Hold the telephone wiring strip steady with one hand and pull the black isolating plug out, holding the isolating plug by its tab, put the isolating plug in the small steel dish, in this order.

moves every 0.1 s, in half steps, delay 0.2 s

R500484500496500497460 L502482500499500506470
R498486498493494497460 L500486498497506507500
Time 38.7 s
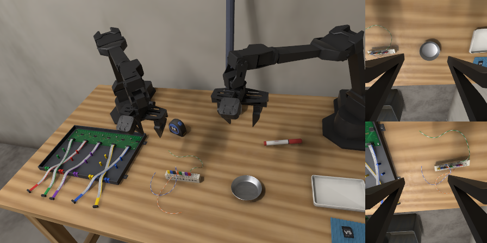C540 R448654420499600501595501468066 L521641407501600500595499468066

R494490497489484494460 L495494495493514513500
R491496494483474491462 L489506492490524521500
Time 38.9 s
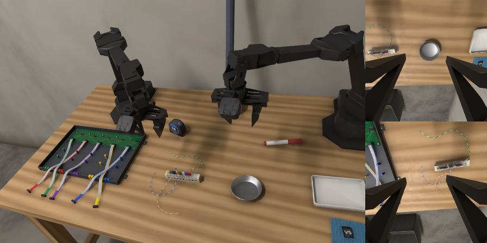C540 R448654420500600501595501468052 L520642406501600500594499467053

R485498493480464488500 L484512489487532526500
R481494492474460487500 L480512488486538532500
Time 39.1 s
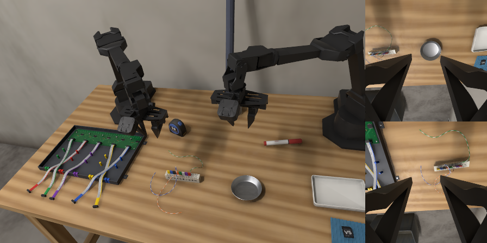C540 R448657420500600500597500475034 L519645406499600499593500462036

R479494492472456485500 L478514488485540534500
R481496490472456485500 L476514487485540536500
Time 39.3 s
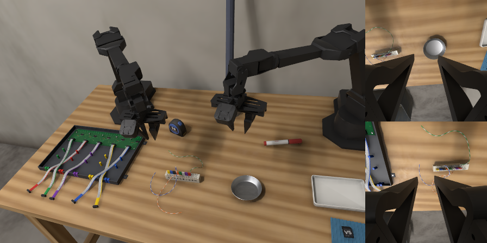C540 R447659419504600495599495489014 L517650405492600496586505450036

R484496489472456485500 L474514489485540536500
R486498489472456485500 L472512489485540536500
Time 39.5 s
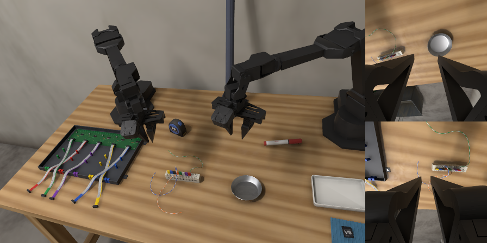C540 R446661418508599492600492499014 L515653404486599495581509442036

R488498488472456485500 L472512489485540536500
R488500488472456485500 L472512489485540536500
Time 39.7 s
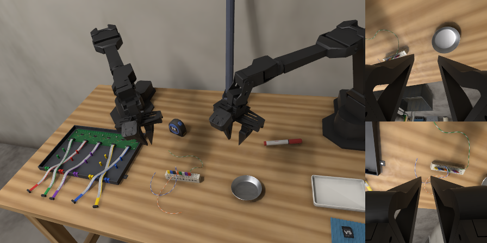C540 R445663418513598488599489513014 L513657403479597494573512433036

R490500488472458485500 L470512488485540538500
R492502488472458485500 L468510488485540538500
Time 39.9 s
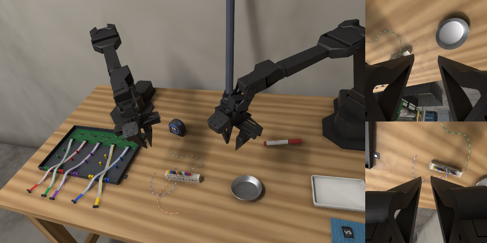C540 R444665417518597485596487526014 L510661402471596494564515425036

R496502487472458485500 L465510489485540536500
R500502488472456485500 L465510491485540536500
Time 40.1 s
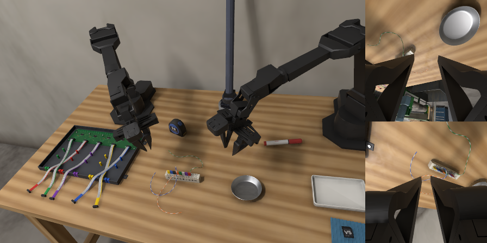C540 R443668416523596483591485539014 L508666402463593495553517417036

R505502487472456485500 L463516493485538534500
R508504487474458485500 L463524493488538532500
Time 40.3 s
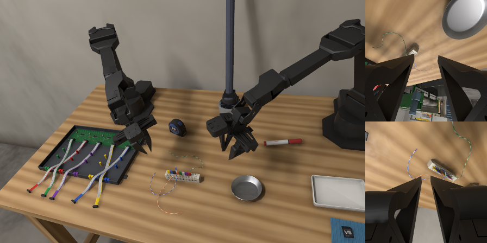C540 R444670415531593480583484554014 L505668401453588497538518409036

R510508488476458485500 L461532493488538530500
R514516488478458486500 L460540495489538528500
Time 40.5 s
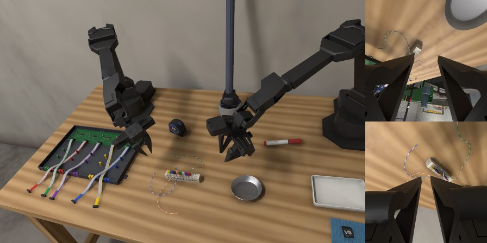C540 R444671414535591479577485563014 L502669401447585499529517406036

R516524489480458486500 L460540496489536528500
R519524487480458486500 L460538498489536528500
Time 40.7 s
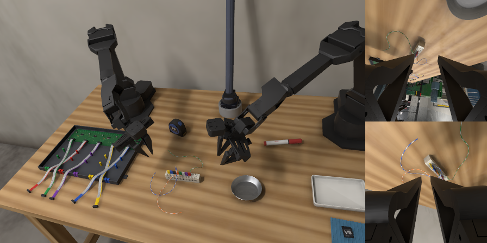C540 R445672414541588478567487573014 L499673401441581503516515403036

R521522488480458488500 L460536498489536528500
R522520490480456488500 L461534501491536527500
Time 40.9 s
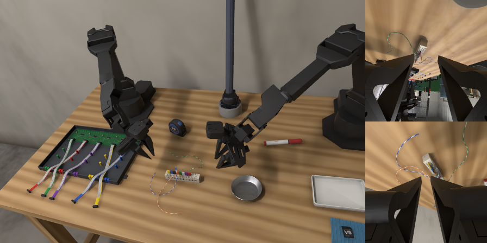C540 R447674413547586479557489581014 L496676401436576507504512401036

R522516490480456488500 L465530502491536527500
R520510492482460486500 L467518500491532525500
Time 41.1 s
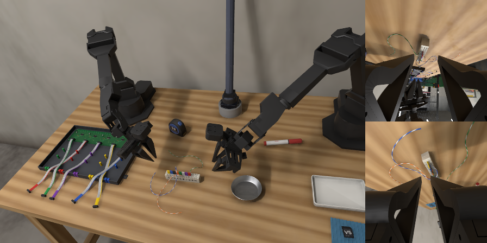C540 R448676412552583480546492588014 L493680402432572512492509401036

R514502490486468489500 L470504498494526523500
R510494490489478492500 L476494498494518519500
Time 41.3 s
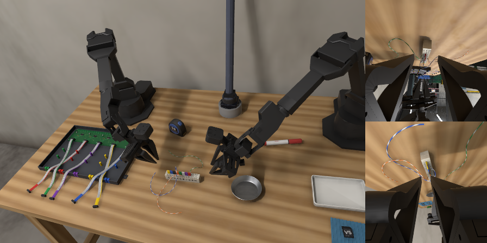C540 R450678412556581484534495594014 L492683402429569517481505402036

hold
hold
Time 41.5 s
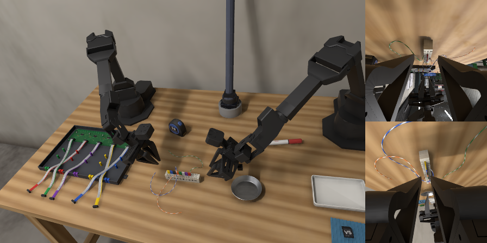C540 R451679412559579486527497596014 L490684402427566521475502403036

hold
L491486496
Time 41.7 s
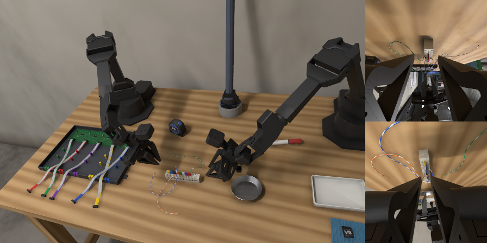C540 R451679412560579487525497597014 L490685403427565522473501404036

L480494498501498504500
L465504502503496505500
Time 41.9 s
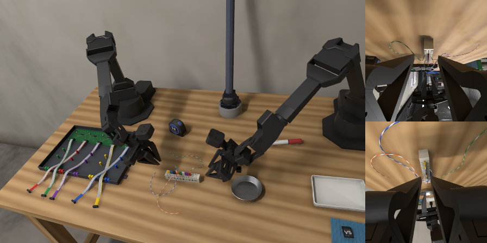C540 R451679412560579487525497597014 L489685403427564522473502404036

L444518506503494505500
L429528509506492503500
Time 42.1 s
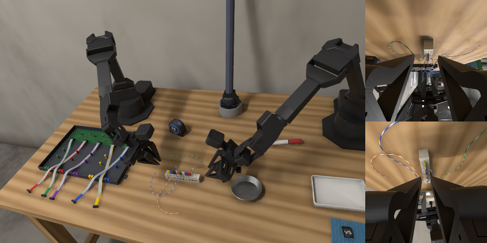C540 R451679412560579487525497597014 L488686403426564522473502404036

L425528510
L429522511505494505500
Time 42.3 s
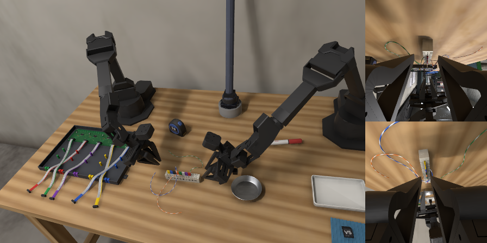C540 R451679412560579487525497597014 L484689403426564521475504403036

L442510507
L454502506501496504500
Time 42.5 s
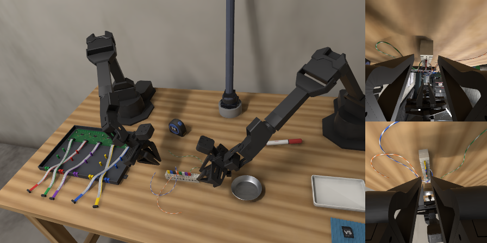C540 R451679412560579487525497597014 L479692404426564521477506403036

L469492502501496504500
hold
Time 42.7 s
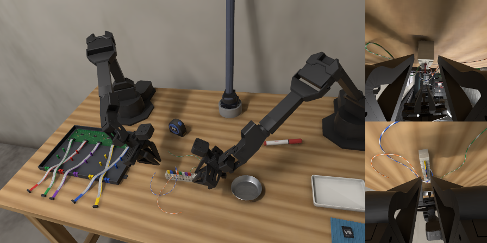C540 R451679412560579487525497597014 L476694405425563521478506403036

hold
hold
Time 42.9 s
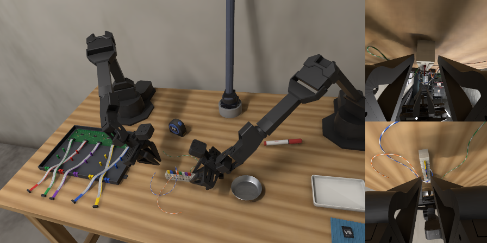C540 R451679412560579487525497597014 L474695405425563521478507403036

L490482498499498504475
hold
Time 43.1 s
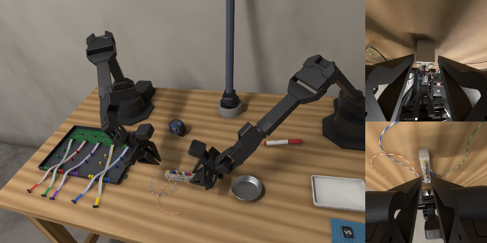C540 R451679412560579487525497597014 L474695405425563521478507403036

hold
hold
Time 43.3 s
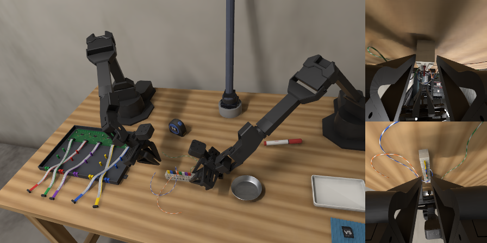C540 R451679412560579487525497597014 L474695405425563521479507403023

hold
hold
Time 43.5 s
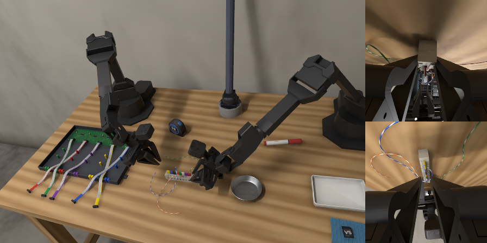C540 R451679412560579487525497597014 L474695405425563521479507403019

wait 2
R511504496 L496492499500500502500
R523520498494500499500 L500504500500500500500
R533532496494498501500 L506516501500502498500
R542534494492498500500 L510528502501502494500
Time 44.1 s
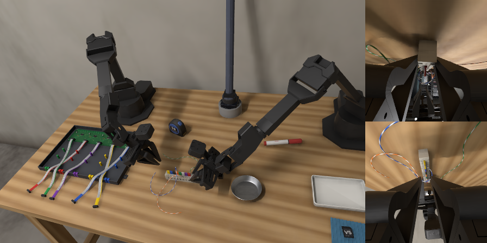C540 R452680412560579486525498597014 L474695405425563521479507403019

R541524487492498500500 L514536503
R538514483490498500500 L516540503501502492500
